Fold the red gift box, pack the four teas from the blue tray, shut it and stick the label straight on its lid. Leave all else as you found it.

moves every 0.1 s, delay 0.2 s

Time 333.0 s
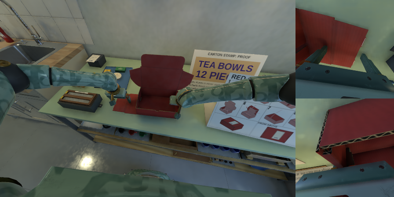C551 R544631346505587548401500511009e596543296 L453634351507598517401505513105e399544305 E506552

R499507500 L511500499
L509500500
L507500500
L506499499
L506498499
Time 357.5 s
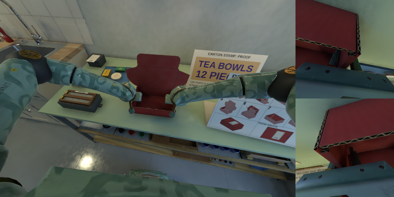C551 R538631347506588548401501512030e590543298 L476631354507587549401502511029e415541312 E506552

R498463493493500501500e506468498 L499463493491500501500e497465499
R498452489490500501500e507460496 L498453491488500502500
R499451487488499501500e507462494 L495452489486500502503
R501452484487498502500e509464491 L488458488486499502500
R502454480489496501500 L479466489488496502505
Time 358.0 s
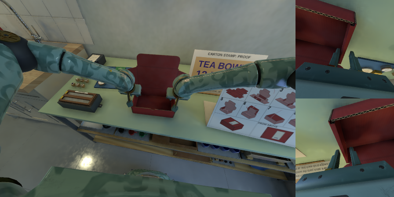C551 R537614343504593536401500511030e593529297 L475613351506593536401502511032e413526311 E506552

R504455474494494500500 L465476490492492501500
R505457468498492500500 L454485490496489500505
R505457465501490500500 L448491491498488500500e459500478
R505458465502489500500 L446494492499487501506e457506475
R506462468502490499500 L444494492499486501500e458508472
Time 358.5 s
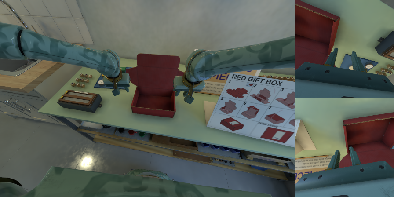C551 R540591330500596529400500499030e602513288 L457602346502597525400503497042e398518302 E506552

R505470474502492499500 L445495491500486501505
R502482484 L445495491500486500500e462511467
L444495492500486500506e464517464
R500499499 L444494493499487501500e468516463
L444494492499487501506
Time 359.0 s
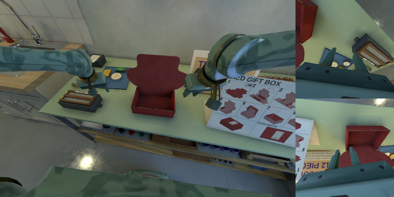C551 R541578319497595532401501488030e609506279 L429599341496597525404503472059e377524285 E506552

L445493491500486501500
L445494491500486501505
L444494492500486501500
L443494492500486501506
L445494491500486501500
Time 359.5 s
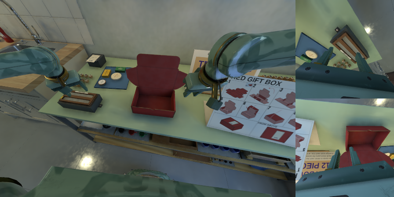C551 R542578319497595532401501488030e609506279 L401596337490597522413502450070e366531265 E506552

L445494491500486501505
L444494491499486501500
L447494491499487501500
L467496494500492500500
L487498498
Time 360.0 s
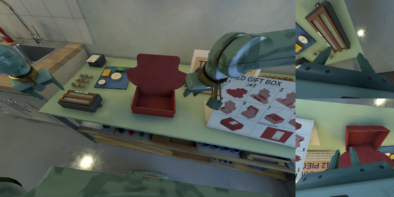C551 R542578319497595532401501488030e609506279 L375593332485597519426502433081e362536254 E506552

hold
L500500500
hold
L500500499
R500499499
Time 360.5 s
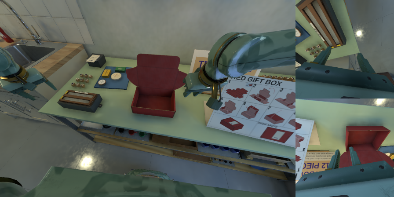C551 R542578319497595532401501488030e609506279 L369593331484597518429502429081e362537251 E506552

L500499499
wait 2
L500500499
hold
B501501497
B506504487
B512509472
B517513458
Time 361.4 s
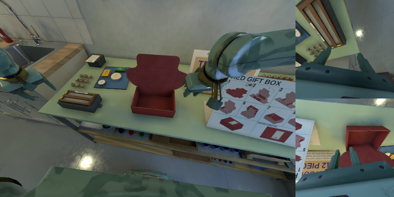C551 R542578319497595532401501488030e609506279 L369593331484597519429502429081e361538250 E506552

B522515447
B525517440
B526518437
B526517439
B523515445
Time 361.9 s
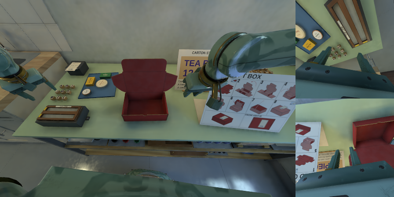C551 R542578319497595532401501488030e609506279 L369593331484597518429502429081e361537250 E506552

B519513455
B513510467
B507505483
hold
hold
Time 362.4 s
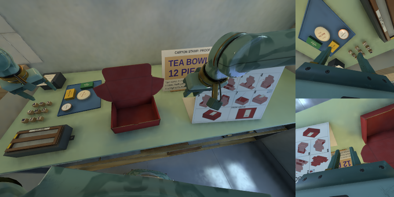C551 R542578319497595531401501488030e609506279 L369593331484597518429501429081e362537249 E506552

hold
hold
L502519502
L504538504500501501500
L505548505500502502500
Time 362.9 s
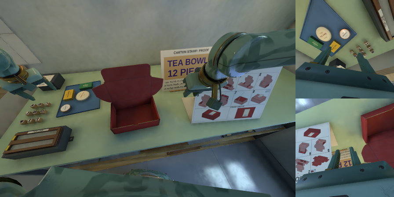C551 R542578319497595532401501488030e609506279 L370595331484597518429502429081e362538251 E506552

L505545505
L503528502
L502510500
hold
hold
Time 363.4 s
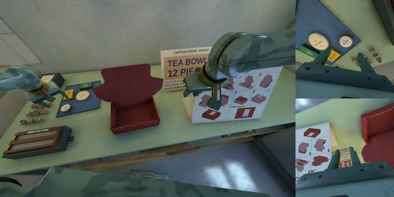C551 R542578319497595531401501488030e609506279 L371613333482597518428500431081e363537256 E506552

hold
hold
L500499501500500501500
hold
L501499501
hold
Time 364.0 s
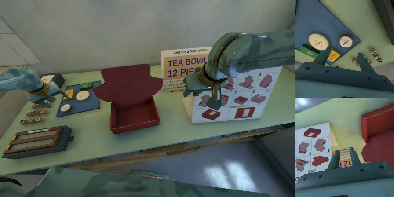C551 R542578319497595532401501488030e609506279 L371613333482597518428500431081e363537257 E506552

hold
hold
L498516501
L497532501
L498536501
L499529501
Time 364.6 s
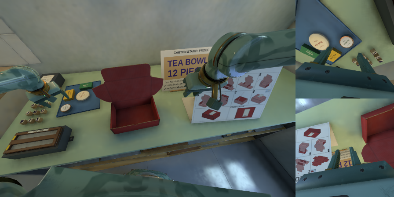C551 R542578319497595532401501488030e609506279 L371615334482597519428500431081e363537258 E506552

L499525501
L499522501
L499514501
L500505500
hold
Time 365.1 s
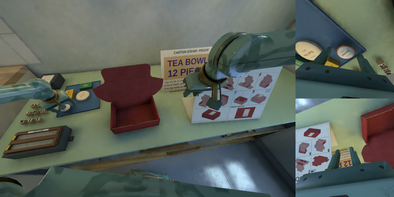C551 R542578319497595532401501488030e609506279 L370630334481597518428499430081e365539264 E506552

L500499499500500499495
hold
L500499500500500500495
hold
L501499500500500500495
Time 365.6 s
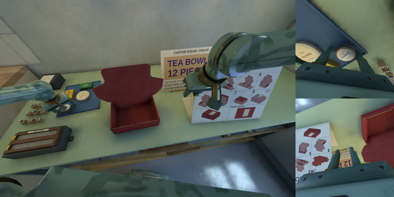C551 R542578319497595532401501488030e609506279 L370632334482597518428500431071e365540265 E506552

hold
L500500499500500500495
hold
L500500499500500500495
L500499500
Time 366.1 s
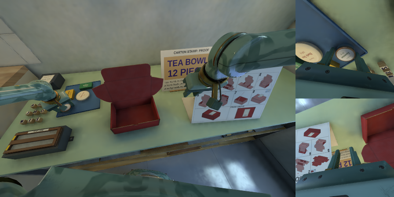C551 R542578319497595531401501488030e609506279 L370632334482597518428500431061e365540265 E506552

L500499500500500500495
hold
L500498500500500500495
L501488499
L501475498
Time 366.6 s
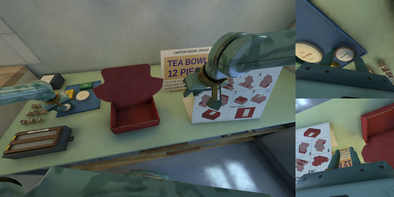C551 R542578319497595531401501488030e609506279 L370632334482597518428500431056e365540265 E506552

L502464497
L503458496
L509455493500501500500
L515454489500502500500
L524455483500503500500
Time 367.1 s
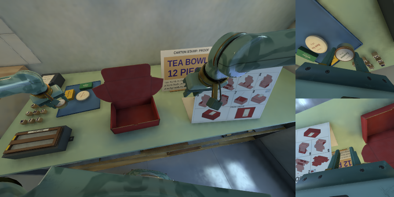C551 R542578319497595531401501488030e609506279 L371616333482597519428500431056e363538258 E506552

L531459479499503500500
L534462477499504500500
L535463477499504500500
L536462477499504500500
L536463476498505500500
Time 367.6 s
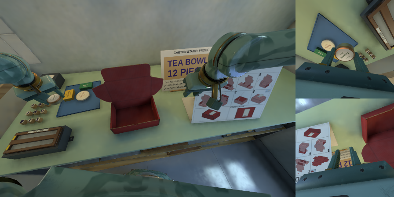C551 R542578319497595531401501488030e609506279 L388592323484597520423501436056e361538248 E506552

L536463476498505500500
L536463477499505500500
L536462477499504500500
L536462476498504499500
L536463476498505499500
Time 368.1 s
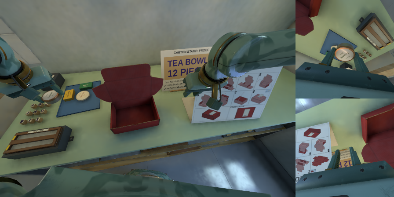C551 R542578319497595531401501488030e609506279 L404575312485597521419500442056e362536251 E506552

L537462476499505500500e509473523
L536463477499504500500e512466523
L536463477498504500500e514459520
L536468479498505499500e517455514
L536475484499505499500e521450507
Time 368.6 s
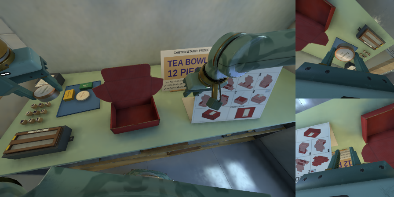C551 R542578319497595531401501488030e609506279 L425553300487597521414500449056e367520263 E506552

L536493495499505499500e522460512
L536511507499505499500
L537527517498505499500
L536535522499505499500
L536537524500505498500
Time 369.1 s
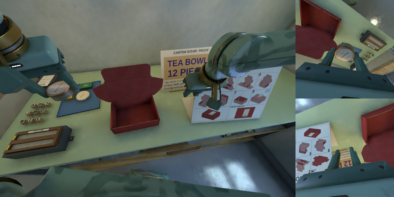C551 R542578319497595532401501488030e609506279 L443553300489597520410498456056e378503274 E506552

L537537523500505498500
L536537523500505498500
L536538523500505499500
L536538523500505499500
L537538523500505498500
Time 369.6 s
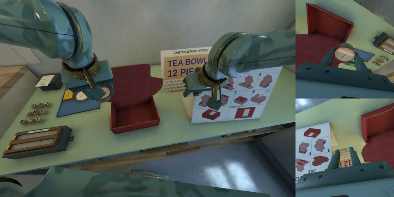C551 R542578319497595532401501488030e609506279 L461572313491598520407498464056e395508295 E506552

L537538524500506498500
L536538523500506499500
L536538523500505499500
L536538523500505499500e534536519
L536538524500505499500e532536515
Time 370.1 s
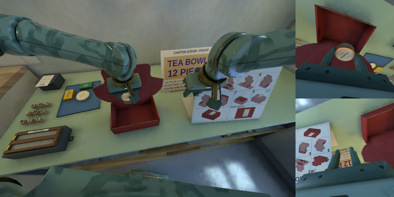C551 R542578319497595532401501488030e609506279 L477590324493598520404499472056e409518307 E506552

L534537522500505499500
L522522513
L509509504
L502501500
hold
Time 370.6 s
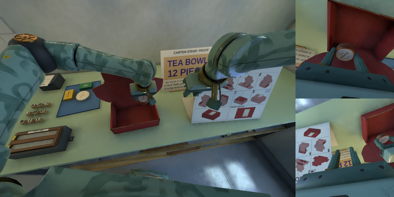C551 R542578319497595531401501488030e609506279 L491606334494598520402499478056e424533314 E506552

hold
hold
hold
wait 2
L501514503500499500500
L501528506500498500500
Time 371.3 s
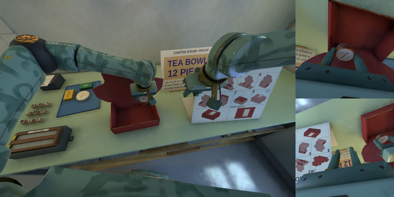C551 R542578319497595531401501488030e609506279 L491606334495598520402499479056e425533314 E506552

L500535506
L499534505501499499500
L499532504
L499530504
L499526503
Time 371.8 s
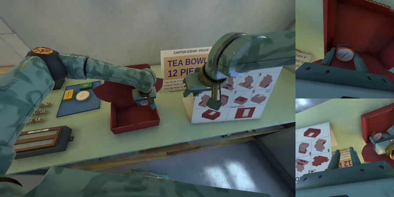C551 R542578319497595531401501488030e609506279 L491619336495598520403499477056e427542314 E506552

L499521502500500500500
L500515500
L500510499500500500510
L500504500
hold
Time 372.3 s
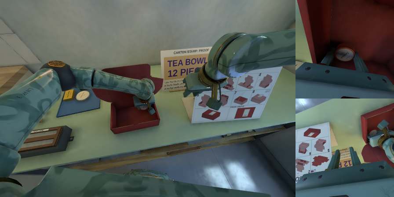C551 R542578319497595531401501488030e609506279 L491632338495598520403500476056e428551314 E506552

hold
L500496499
L500479497
L501461495
L501451494
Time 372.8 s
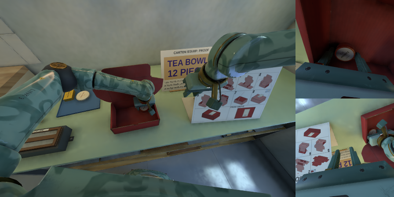C551 R542578319497595531401501488030e609506279 L491632338495598520403500476066e428550314 E506552

L500450493
L494451491500499500500
L486453489500498501500
L477456486500496501500
L470458484500495501500
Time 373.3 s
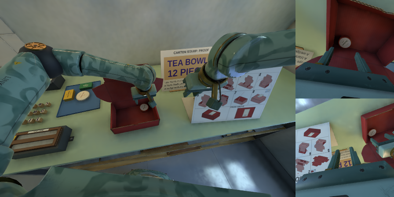C551 R542578319497595531401501488030e609506279 L490607334495598521403501475066e422532314 E506552

L466460483500495501500
L465460483500495501500
L465460483500494501500
L465459482499494501500
L465459483499494501500
